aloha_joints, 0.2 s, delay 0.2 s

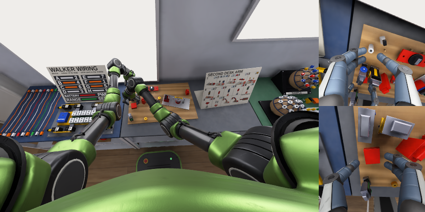R joints -34 33 68 35 -82 118, 556 174 788, 0 0 -100, 13 -99 0, 57, tips 0 -38 145, 12 36 146, -12 36 146. L joints 2 42 56 40 -91 102, 720 178 810, -1 0 -100, 19 -98 0, 24, tips 0 21 145, 12 -20 146, -12 -20 146. Torso joints 534. Base. Camera 101 -4 1522, 49 -4 -87, -8 -100 0
[0.041, 0.739, 0.972, 0.690, -1.583, 1.779, 0.19, 0.000, 0.021, 0.145, 0.012, -0.020, 0.146, -0.012, -0.020, 0.146, -0.593, 0.583, 1.183, 0.616, -1.437, 2.052, 0.45, 0.000, -0.038, 0.145, 0.012, 0.036, 0.146, -0.012, 0.036, 0.146, 0.534, 0.000, 0.000, 0.000]

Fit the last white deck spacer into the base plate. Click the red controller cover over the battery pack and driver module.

[0.039, 0.727, 0.902, 0.684, -1.511, 1.722, 0.19, 0.000, 0.020, 0.145, 0.012, -0.020, 0.146, -0.012, -0.021, 0.146, -0.592, 0.575, 1.097, 0.629, -1.360, 1.995, 0.45, 0.000, -0.038, 0.145, 0.012, 0.036, 0.146, -0.012, 0.036, 0.146, 0.534, 0.000, 0.000, 0.000]
